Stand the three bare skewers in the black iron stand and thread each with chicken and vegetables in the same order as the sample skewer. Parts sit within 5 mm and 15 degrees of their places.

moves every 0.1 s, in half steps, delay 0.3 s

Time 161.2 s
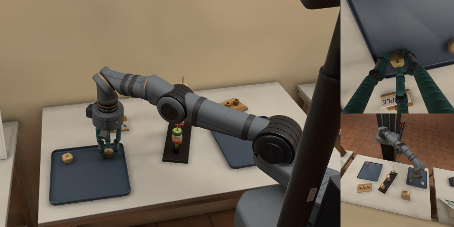C536 R449728507493600505425498434035e506655475

R500500500500500500504
R500486500
R502460498
R514432499500502500500
R532412502500506500500
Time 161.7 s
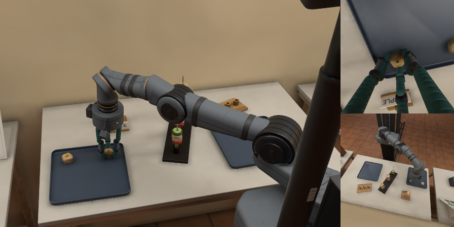C536 R449728507493600505425498434035e506655475

R554408506498510500500
R570412509498514500500e564436516
R579418511498514500500
R581420511498514498500
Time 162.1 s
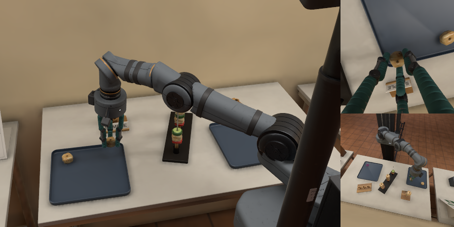C536 R453713508493600506423498436035e509646476

R583422512498514498500
R585426512498514498500
R589430515498514498500
R593436515498514498500
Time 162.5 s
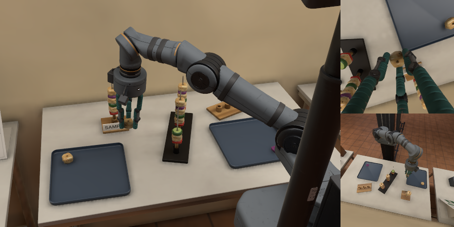C536 R470695510493599507417498444035e525632478

R597444516498514498500e577456502
R603454515498514498500e581462501
R597466514498512498500e578470498
R581480511498508498500e564476498
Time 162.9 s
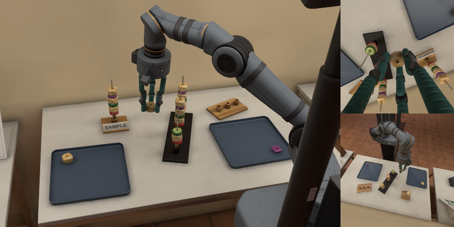C536 R489681513493599508412498453035e541619478

R553492508
R524500504498502498500
hold
hold
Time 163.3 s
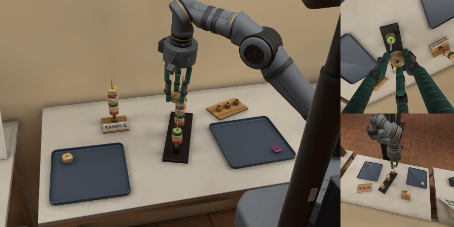C536 R507674515494600508409498460035e558613478

hold
R500504490
R498510479
R498512479
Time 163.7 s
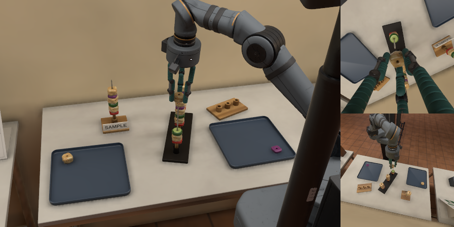C536 R509674516495600507408499460035e560612478

R501514486
R501520494
R500528500
R498542500
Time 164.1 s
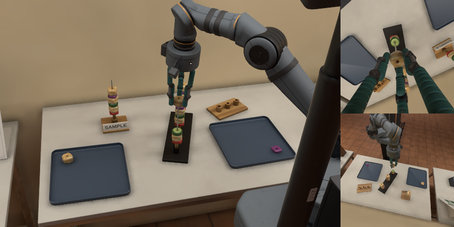C536 R509676512495600508408499460035e561612476

R498556500
R500574500
R500586500
R498572500
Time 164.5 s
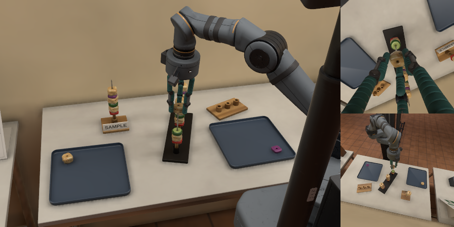C536 R508684512496600507408499460035e561614475

R500548500500500502500
R500524500
R500510498500500502512
R500504500500500500500
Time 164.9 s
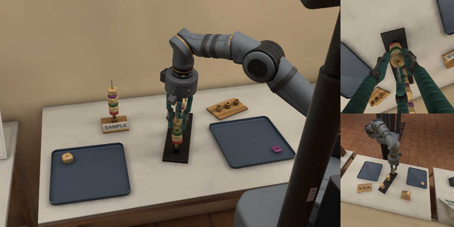C536 R508700512496600507408499460035e561621476

hold
hold
hold
hold
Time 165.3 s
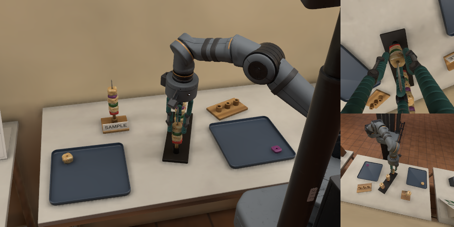C536 R508702512495600507408498460042e561623475

R500468500
R500434500e502476498
R498406500
R502398500500498500500
R516406501498494498500
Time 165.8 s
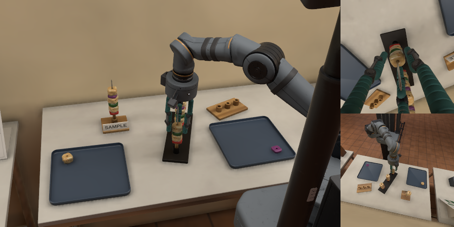C536 R508700512495600507408498460047e561621476

R536426503498490498500
R566458504498488498500
R594490508499486496500
R604516507497484495500
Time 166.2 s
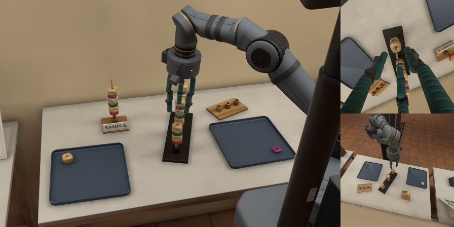C536 R509679512494600507409498458047e563613475

R605534505496484497503
R602544507496484497500
R600548507498484498500
R599552506498484498500e560506485
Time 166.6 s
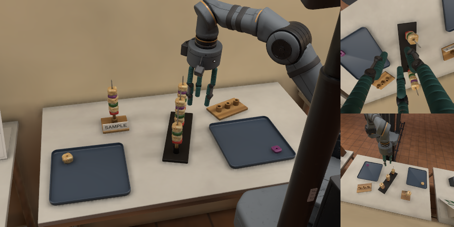C536 R524675513495600506413499451047e576606473

R599554506496482497500
R597556506496482497500
R596556508498484498500
R597558506498484498500
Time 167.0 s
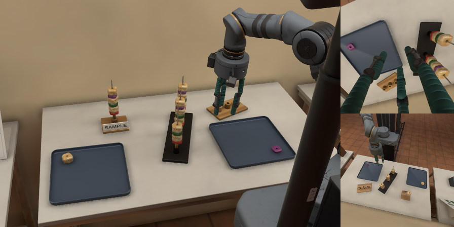C536 R549686515497600504421500439050e591605469

R597556506498484498500
R595558506496484497500
R592560507498484498503e540520505
R588566506498486498500e537528509
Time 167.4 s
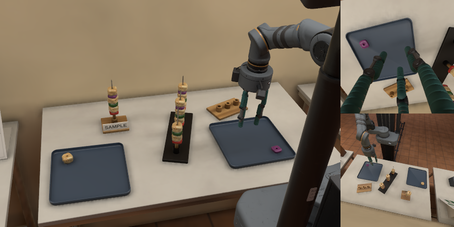C536 R569698516498600502429500429050e602606468

R582570505498488498500
R560566505500492498500
R536556503500496498500
R514532501
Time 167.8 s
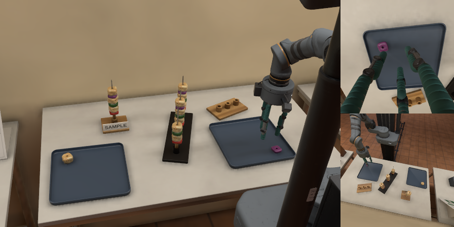C536 R589712517499600500438500421053e610611469

hold
R500500500
hold
R500502500
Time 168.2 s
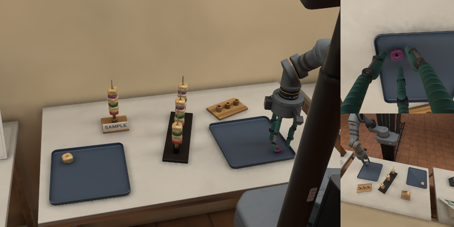C536 R598723518500600499442500419053e613616473

R500510500
R502520500500502500500
R502524500
R500522500
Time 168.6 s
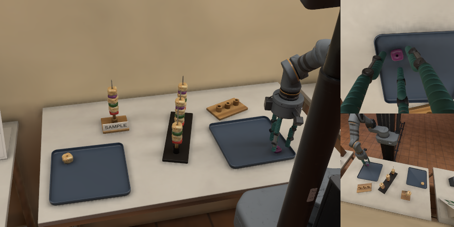C536 R598724518500600500441500419053e613616472

R500514500500502500500
R500508500500502500475
hold
R500502500500498500500
